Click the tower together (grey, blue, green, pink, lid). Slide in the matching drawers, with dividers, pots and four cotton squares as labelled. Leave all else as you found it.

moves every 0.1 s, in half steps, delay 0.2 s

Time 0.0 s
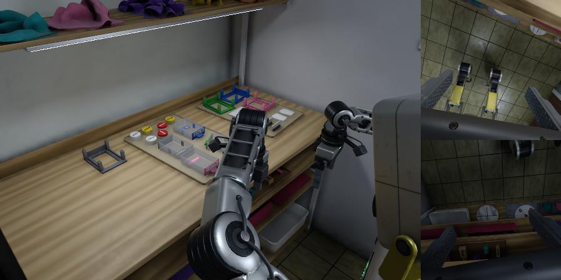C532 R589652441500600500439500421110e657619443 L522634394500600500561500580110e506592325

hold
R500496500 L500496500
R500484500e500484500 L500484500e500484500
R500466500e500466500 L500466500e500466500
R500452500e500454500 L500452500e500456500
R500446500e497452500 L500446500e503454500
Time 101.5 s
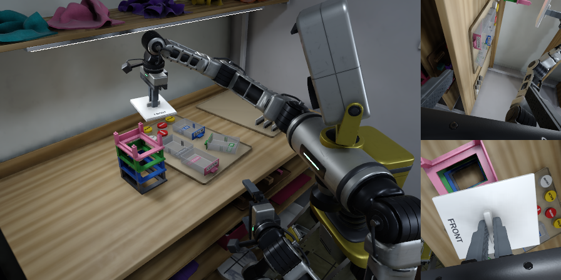C532 R448615491492599511447487584009e508592510 L525648411475517595496401517110e590684336

R475574451484470492500
R486572463484472492500
R495546479489482495500
R499518491494492499500
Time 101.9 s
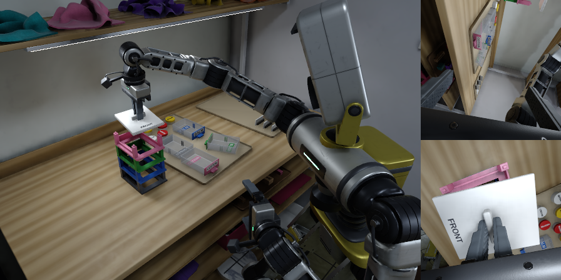C532 R440626479499600504434496575009e504594504 L525648411475517595496402517110e590684336

hold
hold
hold
R500502500
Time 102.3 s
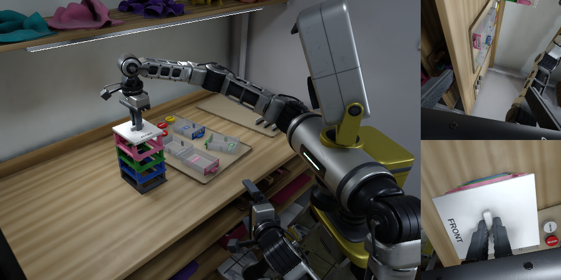C532 R440630477500600500430500571009e503595505 L525648411475517595496401517110e590684336

R502504499
R500510497
R499516498
R498522501
R500524503500500497500
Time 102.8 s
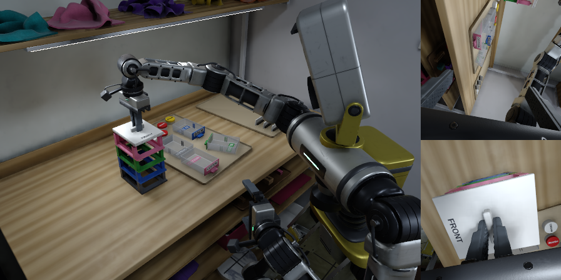C532 R440632477500600500430500571009e503596505 L525648411475517595496401517110e590684336

R499532506
R497542507501500494500
R497546507501500494504
hold
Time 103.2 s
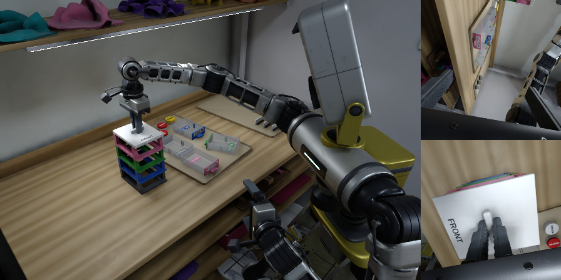C532 R440633477499600500430500571009e503597505 L526648410475517595496401517110e590684336

R497546507
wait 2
R497544507
R498532504
R498520504502502496500
R500504503502500499500
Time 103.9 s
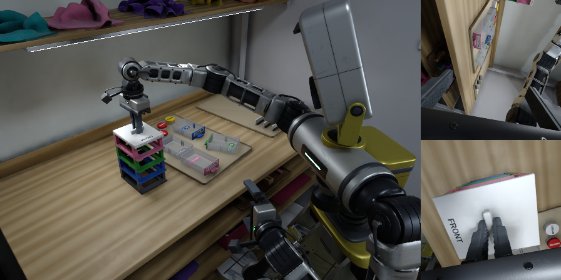C532 R440633477500600500430500571009e503597505 L526648410475517595496401517110e590684336

R500492500
R500488500
R502486499
hold
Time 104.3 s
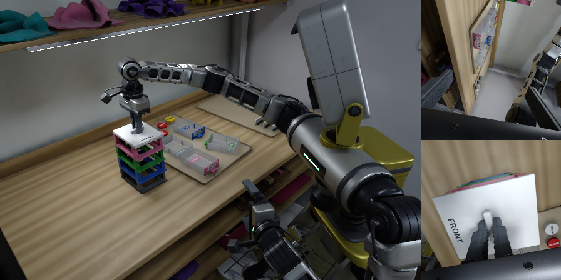C532 R439633477501600500430500571009e503597505 L525648411475517595496402517110e590685336

hold
hold
R502504499
R502508499
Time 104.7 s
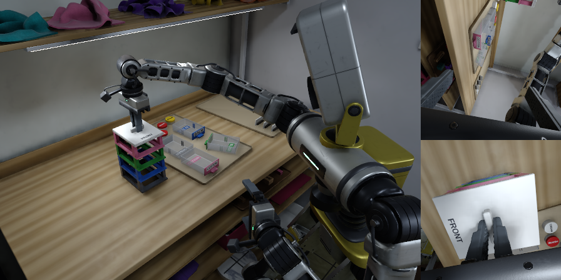C532 R440632477500600500430500571009e503596504 L525648411475517595496401517110e590684336

R500506500
R500502500498500501517
R500500500
hold
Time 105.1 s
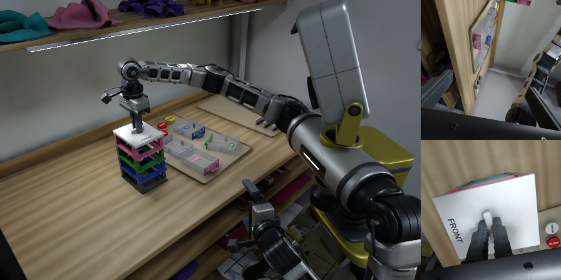C532 R440633477500600500430500571009e503597505 L525648411475517595496401517110e590684336

hold
R500498500
R500482500502500499500
R501460502
R509442509500498500500
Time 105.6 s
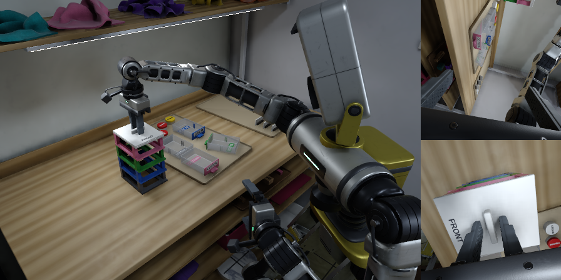C532 R440632477500600500430500571026e503596505 L525648411475517595496401517110e590684336

R519436521500496500500
R541456544500490500500e533474540
R562484567500486500500e558484574
R578508582500482500500e570506592
